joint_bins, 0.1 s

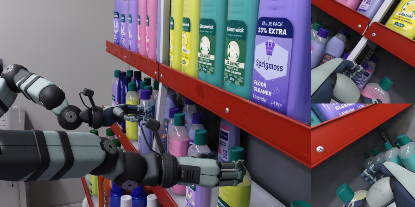R joints 150 36 29 101 21 36 55, 674 -263 218, 86 49 -9, 50 -87 0, 56, tips 13 5 104, 17 74 105, 3 74 105, -10 75 102. L joints 137 34 65 116 53 49 65, 601 101 219, 77 -63 -9, -64 -77 -4, 60, tips 13 -3 104, 18 -75 106, 3 -75 105, -11 -76 102. Torso joints 786. Camera 318 -917 513, 29 93 -24, 95 -30 1

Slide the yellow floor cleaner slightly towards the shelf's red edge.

123 123 131 120 129 126 130 151 128 128 128 128 127 128 128 127 128 128 129 128 128 128 128 128 129 128 129 189 128 128 128 128 128 128 128 128 128 128 128 128 128
